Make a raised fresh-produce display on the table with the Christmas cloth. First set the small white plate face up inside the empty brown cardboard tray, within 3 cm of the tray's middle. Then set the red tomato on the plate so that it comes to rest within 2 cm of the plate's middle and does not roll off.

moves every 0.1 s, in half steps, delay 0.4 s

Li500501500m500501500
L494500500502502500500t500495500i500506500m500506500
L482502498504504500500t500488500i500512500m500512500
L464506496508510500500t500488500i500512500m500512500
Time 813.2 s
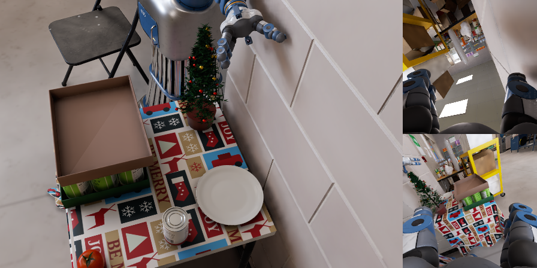C552 R391693573517518403409539491115t500428616i515570617m485570617e395612653 L534644428521509403591462516115t500572616i515429617m485429617e515581532

L444510497512514502500t500489499i500511499m500511499
L426514497516520502500t500490499i500511499m500511499
L412516499520524502500t500489500i500511500m500511500
L402518501522526502500t500488500i500512500m500512500
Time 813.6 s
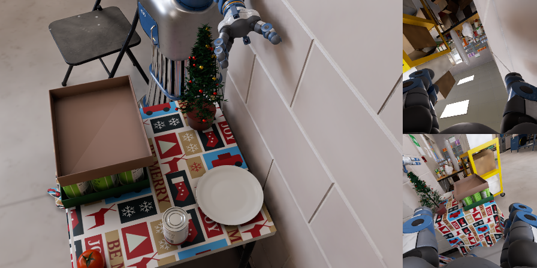C552 R391693573517518403409539491115t500428616i515570617m485570617e395612653 L531644428518512402591462513106t500565617i515437618m485437618e515581533

L400518505522526502500t500488500i500512500m500512500
L400516511522526502500t500488500i500512500m500512500
L402516515522528502500t500488500i500512500m500512500
L402514517522528502500t500488500i500512500m500512500
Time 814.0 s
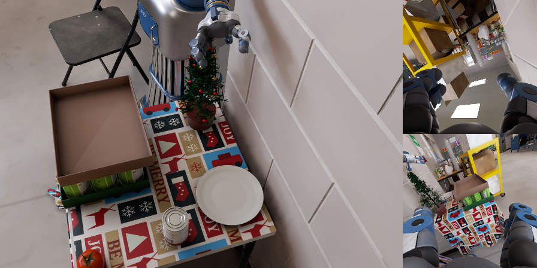C552 R391693573517518403409539491115t500428616i515570617m485570617e395612653 L514647427503524403592462493081t500553616i515449617m485449617e512580535

L404514521524526502500t500488500i500512500m500512500
L406514525524526502500t500488500i500512500m500512500
L406512529522528502500t500488500i500512500m500512500
L422508527518524502500t500494498i500505498m500505498
